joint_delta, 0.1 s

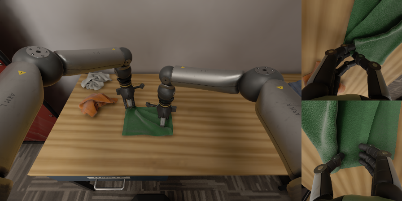R joints 84 16 -102 82 -75 -4 165, 543 -68 803, -1 -1 -100, 98 -17 0, 36, tips 0 -28 145, 23 26 146, 0 26 146, -23 25 147. L joints 94 12 -118 62 -69 20 159, 623 121 841, -8 -3 -100, -95 -29 9, 3, tips 0 9 145, 23 -1 145, 0 -12 149, -23 8 141. Torso joints 720. Base. Head 0 49. Camera 134 0 1444, 66 0 -75, 0 -100 0

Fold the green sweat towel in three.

R498499499498502500499491t500505500i500495500m500495500r500494500 L500500500499500501499497t500478488i500508496m500519492r500500500 B500500500 E500501
